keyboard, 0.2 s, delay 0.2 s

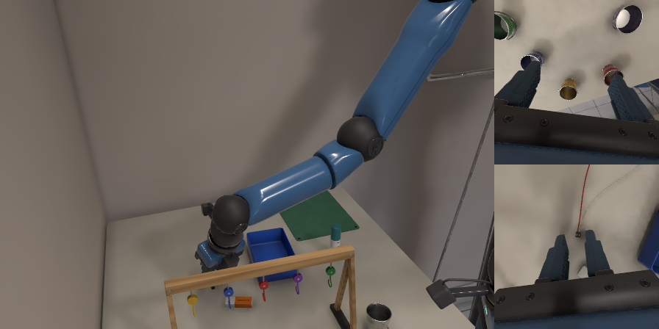R -107 660 754, -25 91 32, 78 0 62, 26. L 310 540 392, -3 100 -1, 34 2 94, 94. Base. Camera 717, -2 46 89, 100 5 0

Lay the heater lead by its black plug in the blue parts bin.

R> a3 f9 w3
